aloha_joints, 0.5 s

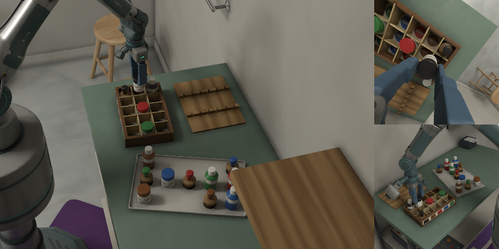R joints -10 43 99 -1 38 17, 592 94 131, -1 -2 -100, 10 99 -2, 41. Torso joints 277. Base. Camera -155 -1238 1432, 42 56 -72, 82 -57 4
[-0.172, 0.751, 1.728, -0.023, 0.667, 0.293, 0.45, 0.277, 0.000, 0.000, 0.000]

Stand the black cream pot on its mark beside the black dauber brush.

[-0.210, 0.805, 1.679, -0.015, 0.659, 0.335, 0.43, 0.277, 0.000, 0.000, 0.000]
